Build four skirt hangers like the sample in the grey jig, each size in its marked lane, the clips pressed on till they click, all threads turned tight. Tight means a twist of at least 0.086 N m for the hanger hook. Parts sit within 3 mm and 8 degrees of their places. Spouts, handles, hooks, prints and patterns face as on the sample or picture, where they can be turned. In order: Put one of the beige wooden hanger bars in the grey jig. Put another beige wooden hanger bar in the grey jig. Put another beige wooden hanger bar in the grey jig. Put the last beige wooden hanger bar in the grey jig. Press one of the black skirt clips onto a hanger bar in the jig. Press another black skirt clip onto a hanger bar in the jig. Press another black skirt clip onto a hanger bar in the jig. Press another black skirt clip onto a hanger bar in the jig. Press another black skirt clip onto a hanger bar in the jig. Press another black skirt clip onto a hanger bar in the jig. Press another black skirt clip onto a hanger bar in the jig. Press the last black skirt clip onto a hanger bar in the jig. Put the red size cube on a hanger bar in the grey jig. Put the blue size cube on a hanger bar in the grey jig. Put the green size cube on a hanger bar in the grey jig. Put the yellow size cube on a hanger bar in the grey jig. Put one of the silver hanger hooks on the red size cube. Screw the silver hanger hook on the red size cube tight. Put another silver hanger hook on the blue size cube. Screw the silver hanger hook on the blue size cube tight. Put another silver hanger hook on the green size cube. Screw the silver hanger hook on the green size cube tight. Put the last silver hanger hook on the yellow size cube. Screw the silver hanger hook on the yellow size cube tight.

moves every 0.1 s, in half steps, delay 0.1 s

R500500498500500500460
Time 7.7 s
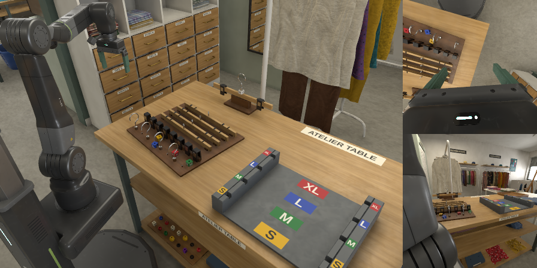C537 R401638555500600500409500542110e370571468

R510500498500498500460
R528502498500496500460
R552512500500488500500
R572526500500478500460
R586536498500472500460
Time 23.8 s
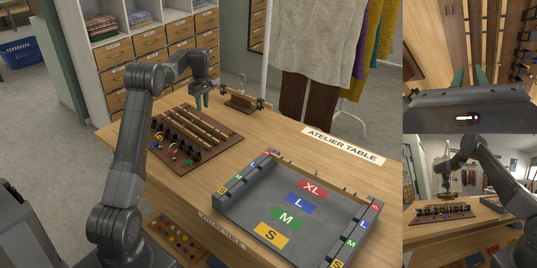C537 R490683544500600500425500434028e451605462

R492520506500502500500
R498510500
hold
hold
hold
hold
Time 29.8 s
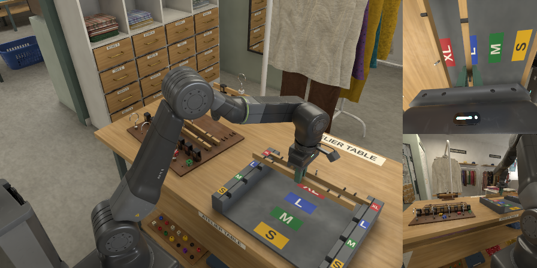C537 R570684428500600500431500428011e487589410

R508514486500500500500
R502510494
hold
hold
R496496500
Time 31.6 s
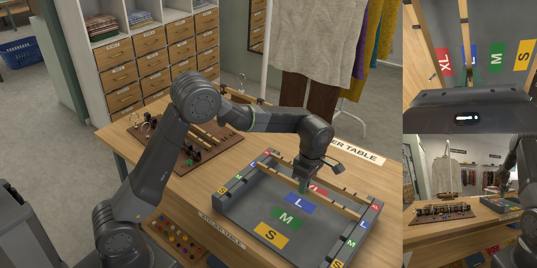C537 R572691425500600500431500428011e491592409

R498508500
hold
hold
R498498500500500500517
hold
hold
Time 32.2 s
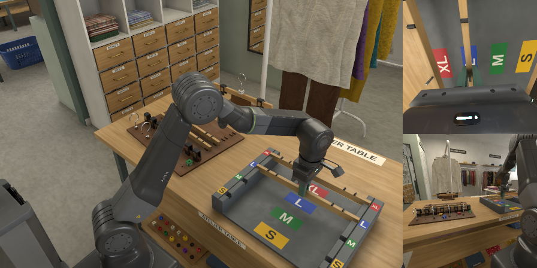C537 R573694425500600500431500427011e492592410

hold
hold
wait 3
R496480500
R496462502
R488456512
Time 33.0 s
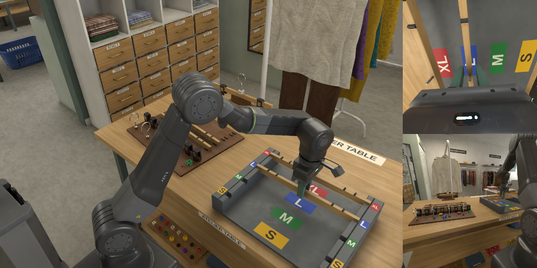C537 R572692425500600500431500427028e491592409

R474460526
R456468550500502498500
R440480570
R432490578500502500500
R432494580
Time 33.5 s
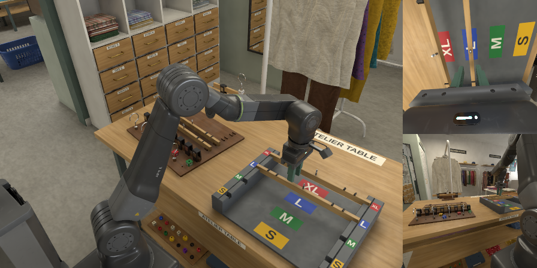C537 R564683435501600500431501428028e482587412

R432496580500502500500
R432498580500502500500
R430500578500502502500
R432498578
R432498580502502500500
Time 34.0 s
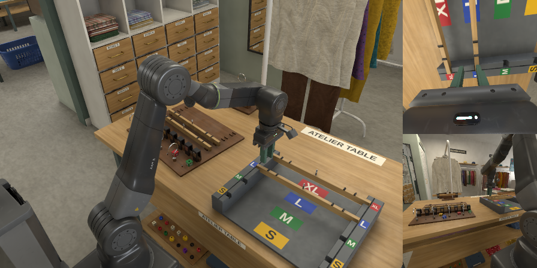C537 R545683458500600500429500429028e471584419

R432498580
R432498578500502500500
R432498580500504500500
R432500580
R432498578
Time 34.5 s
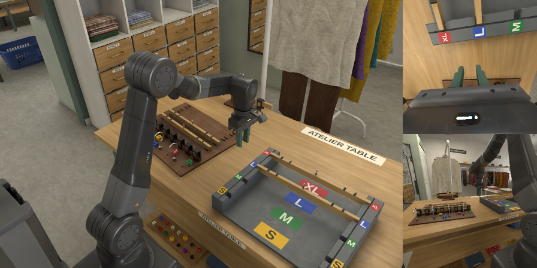C537 R526683481501600500427500431028e463584426

R432498578500502502500
R434498580
R434500580502502500500
R432498578502502500500
R432498578
